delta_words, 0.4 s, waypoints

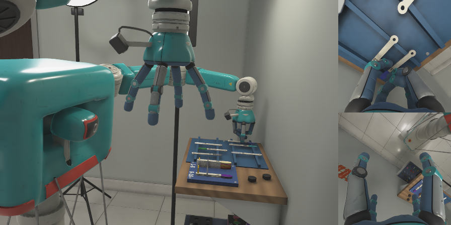R 1 98 485, 0 100 0, 29 0 96, 126, tips 0 -73 123, 72 0 123, 0 72 123, -72 0 123. L 297 336 1085, 1 100 0, -97 1 22, 0, tips 0 -12 105, 15 0 123, 0 16 78, -15 0 123. Base. Camera 355, 1 21 98, 100 -3 0

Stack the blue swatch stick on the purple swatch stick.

R right 0 L down 2t500498499i495500500m500502502r505500500 B500500500
